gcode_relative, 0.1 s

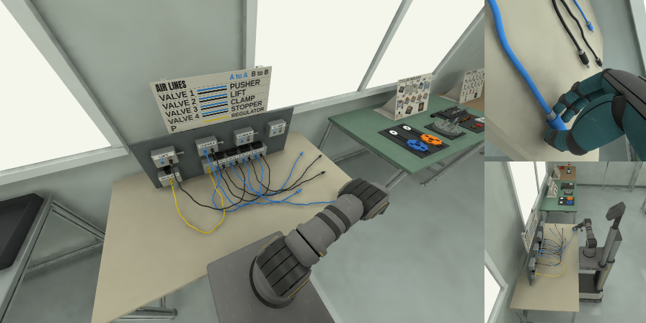R 216 -545 14, 6 -32 -94, 99 -10 10, 18, tips 12 24 104, 20 54 105, 5 54 105. Base. Camera 12 126 759, 64 -27 -72, -40 -92 0

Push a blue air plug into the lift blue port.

G91 G1 X0.0 Y0.0 Z0.0 A0.0 B0.0 C0.0 S10.8
M100 (thumb) 0.5 1.1 0.0
M100 (index) 0.0 -2.4 0.0
M100 (middle) 0.0 -2.5 0.0
